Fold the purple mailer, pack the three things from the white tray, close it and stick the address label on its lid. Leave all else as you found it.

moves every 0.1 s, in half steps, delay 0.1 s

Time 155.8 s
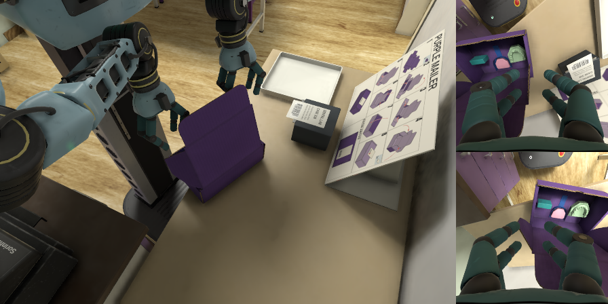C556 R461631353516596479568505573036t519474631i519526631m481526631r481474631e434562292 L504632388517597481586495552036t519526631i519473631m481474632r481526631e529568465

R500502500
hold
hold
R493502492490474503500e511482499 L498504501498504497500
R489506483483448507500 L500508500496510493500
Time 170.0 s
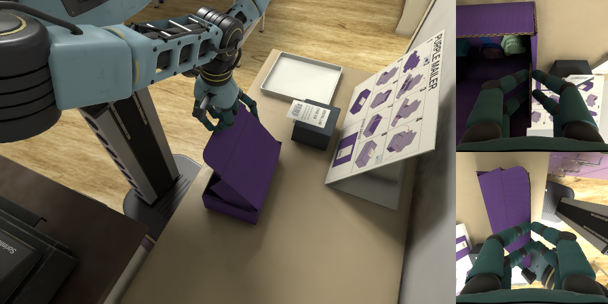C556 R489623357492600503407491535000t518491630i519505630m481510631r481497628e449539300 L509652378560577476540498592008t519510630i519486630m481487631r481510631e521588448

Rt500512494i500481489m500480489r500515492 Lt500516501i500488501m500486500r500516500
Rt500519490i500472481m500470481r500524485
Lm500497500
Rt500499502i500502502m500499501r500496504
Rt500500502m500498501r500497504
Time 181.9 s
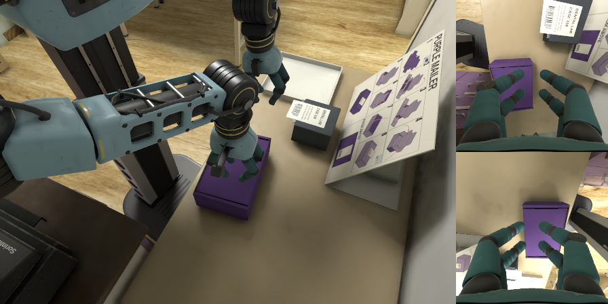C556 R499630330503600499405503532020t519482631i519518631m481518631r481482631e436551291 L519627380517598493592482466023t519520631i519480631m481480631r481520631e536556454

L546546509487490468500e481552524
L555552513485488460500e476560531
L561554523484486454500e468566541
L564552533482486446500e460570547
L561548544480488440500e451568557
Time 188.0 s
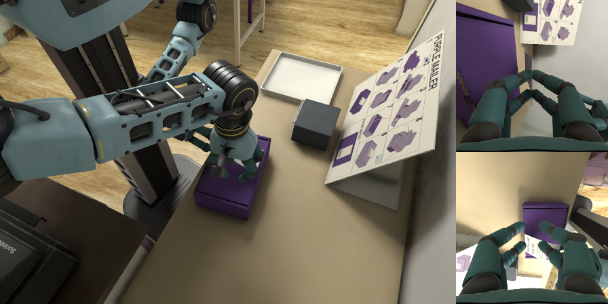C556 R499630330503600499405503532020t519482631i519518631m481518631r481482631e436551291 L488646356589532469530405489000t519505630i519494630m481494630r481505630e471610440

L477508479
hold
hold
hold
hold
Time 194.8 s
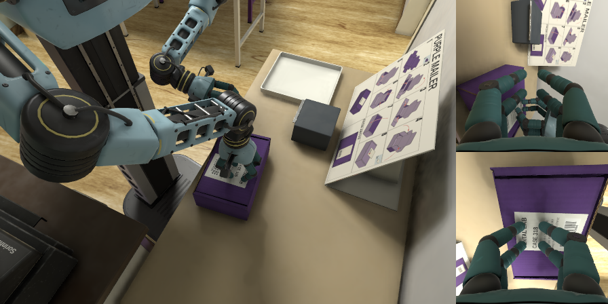C556 R500661347503600499406503533020t519481631i519518631m481518631r481482631e446569306 L499646388587538469536408487015t519516631i519484631m481484631r481516631e484604470

R455498523
R462510526
R477516524
R491514517
R495510507t500501500
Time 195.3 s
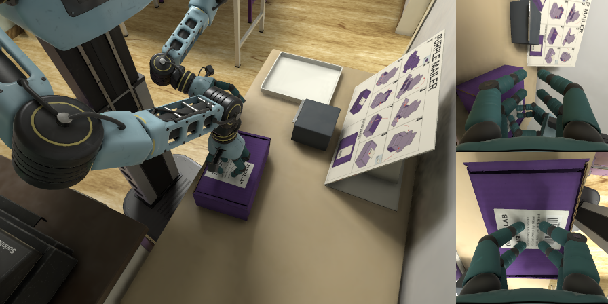C556 R494661351503600499406504533020t519481631i519518631m481517631r481482631e445570305 L499646388588538470535407487015t519516631i519484631m481484631r481516631e484604470

R489502501
R480494497m500499500r500501500
R472498499t500504499i500495499m500495499r500506499
R471502502t500506498i500490497m500490497r500510497
R477508504t500499500i500501500m500502500r500499500
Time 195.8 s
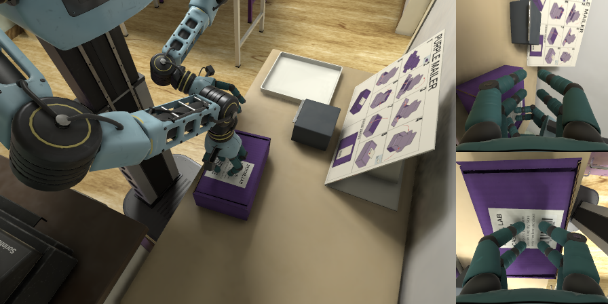C556 R491661352503600499406503533016t519484630i519516630m481515630r481485630e443570303 L500646388587538470536407487015t519516631i519484631m481484631r481516631e484604470

R488510502i500504501m500505501
R494508501
Rt500497502r500496502
Ri500504502m500504502r500496502
Rt500497502i500505502m500505502r500495502
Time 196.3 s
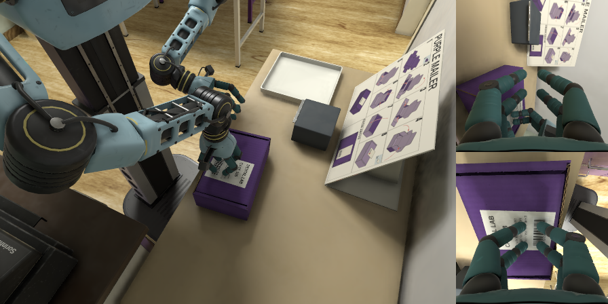C556 R489662352503600499406504533016t519484631i519516630m481516630r481484631e442570303 L499646388588538470535407487015t519516631i519484631m481484631r481516631e484604470

Ri500505502
Rt500496502m500505502r500494502
R499496498t500483501i500518501m500518501r500482501 Lt500512500i500488500m500488500r500512500
R499468498t500476500i500525500m500524500r500475500 Lt500517500i500483500m500483500r500517500
R489444483501516502500t500476499i500525499m500525499r500475499
R469426460501540502500t500492499i500508499m500509499r500491499e462458448
R448428435503566501500t500503500i500498500m500498500r500502500e435458433 Li500496500
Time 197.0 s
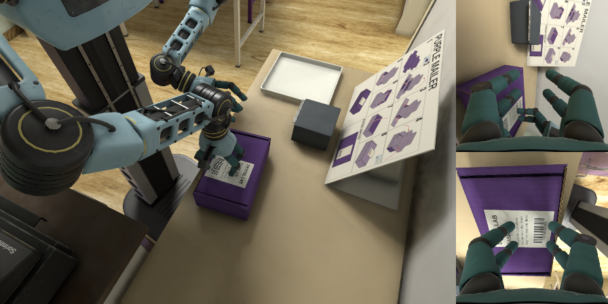C556 R488657351503600499407503537062t519460631i519539631m481538631r481461631e440567299 L500646388587538470536407487046t519532631i519470631m481469632r481530631e484604470

R433436416503584501500t500507500i500494500m500494500r500506500
R427444406504594503500i500495500m500495500r500505500
R425450402502600503500
R426452404502600503500
R428454407502596503500
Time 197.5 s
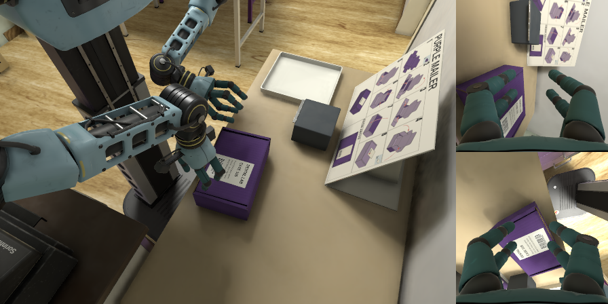C556 R476644334502600500443501582051t519467631i519534631m481534631r481466631e420560285 L499646388587538470535407487049t519533631i519467631m481467631r481533631e484604470

R438460422500580504500 L499500503
R457474448499554503500
R476486472499530503500
hold
hold
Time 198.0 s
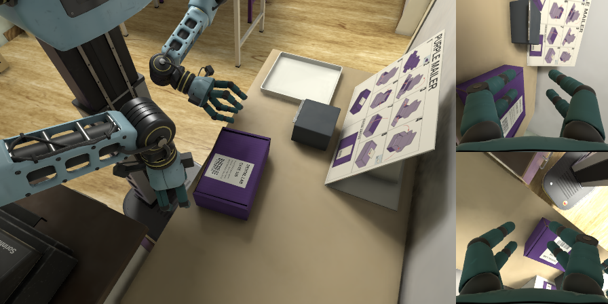C556 R466638321501600500484500599051t519467631i519533631m481534631r481466631e406557282 L499646388588538470535407487049t519533631i519467631m481467631r481533631e484604470

hold
hold
R498498501
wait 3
L497500504
hold
hold
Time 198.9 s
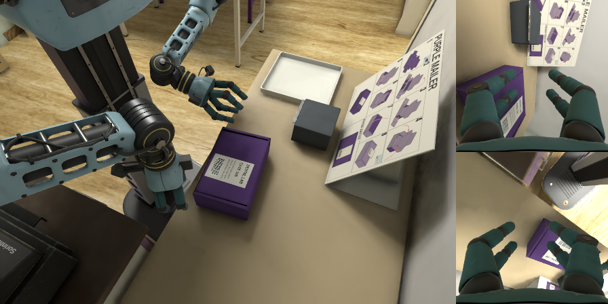C556 R466638321500600500485500599051t519467631i519533631m481534631r481466631e406557282 L499646388588538470535407487049t519533631i519467631m481467631r481533631e484604470

hold
hold
L502470524
L505442545
L505418563
L506416568
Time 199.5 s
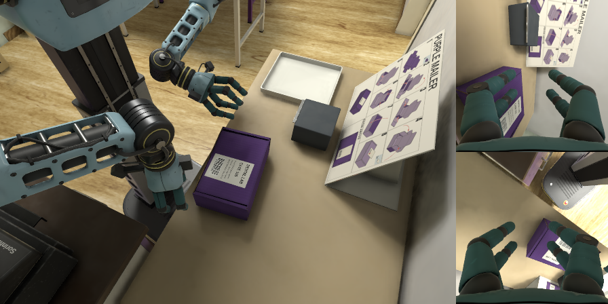C556 R466638321500600500485500599051t519467631i519533631m481534631r481466631e406557282 L500641392587538469536408487049t519533631i519467631m481467631r481533631e487600476

L506436552
hold
hold
L499494503
hold
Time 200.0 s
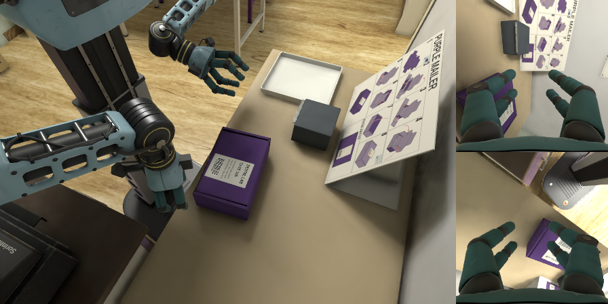C556 R466638321500600500485500599051t519467631i519533631m481534631r481466631e406557282 L501632400587538469536408487049t519533631i519467631m481467631r481533631e489596482

hold
hold
hold
hold
hold
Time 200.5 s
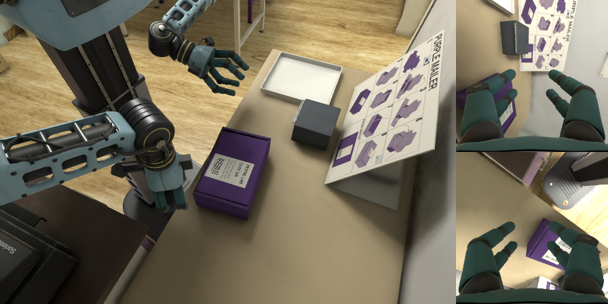C556 R466638321500600500485500599051t519467631i519533631m481534631r481466631e406557282 L501631400588538470535407487049t519533631i519467631m481467631r481533631e489596482

hold
hold
hold
hold
hold
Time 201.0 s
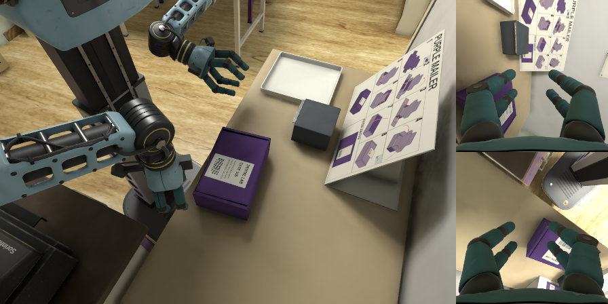C556 R466638321500600500485500599051t519467631i519533631m481534631r481466631e406557282 L501631400588538470535407487049t519533631i519467631m481467631r481533631e489596482

done
